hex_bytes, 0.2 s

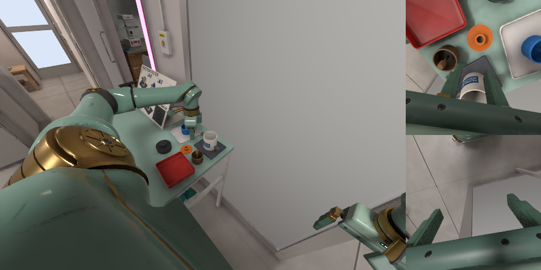R 336 413 59, 0 100 0, -66 0 75, 110. L -50 457 495, 0 100 -1, 1 1 100, 37. Base. Head 49 43. Camera 579, 0 68 73, 100 0 0

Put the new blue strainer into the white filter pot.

8008008008008008000008B9A0F7F8800800800AA6800800800800800
